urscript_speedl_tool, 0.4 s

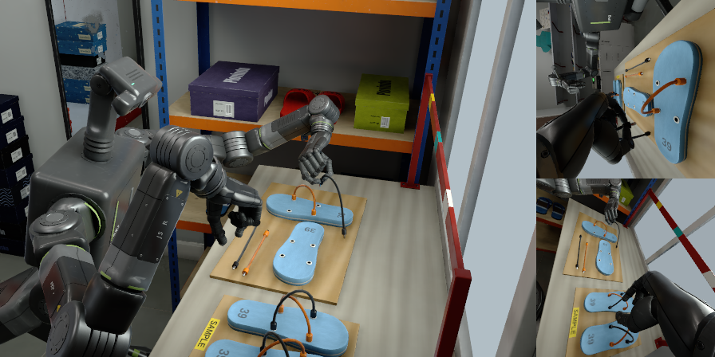R -51 510 780, 0 100 1, 73 0 69, 11, tips 15 29 124, 15 65 125, 6 44 74, -10 40 66, -21 39 60. L 166 647 1248, 42 71 -56, 79 2 62, 1, tips 18 -34 106, 19 -56 108, 6 -45 63, -10 -42 56, -22 -42 51. Base. Camera 766, 1 45 89, 100 -3 0

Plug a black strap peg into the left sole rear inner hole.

speedl(in_tool([0.000, 0.000, 0.000, 0.00, 0.00, 0.00]), a=5) # right
rq_move(227) # right
set_thumb([0.000, 0.000, 0.000]) # right
set_index([0.000, 0.000, 0.000]) # right
set_middle([0.000, 0.000, 0.000]) # right
set_ring([0.000, 0.000, 0.000]) # right
set_little([0.000, 0.000, 0.000]) # right
speedl(in_tool([0.088, 0.027, 0.030, 0.44, -0.36, 0.37]), a=5) # left
rq_move(254) # left
set_thumb([0.000, 0.000, 0.000]) # left
set_index([0.000, 0.000, 0.000]) # left
set_middle([0.000, 0.000, 0.000]) # left
set_ring([0.000, 0.000, 0.000]) # left
set_little([0.000, 0.000, 0.000]) # left
set_base([0.000, 0.000, 0.000])
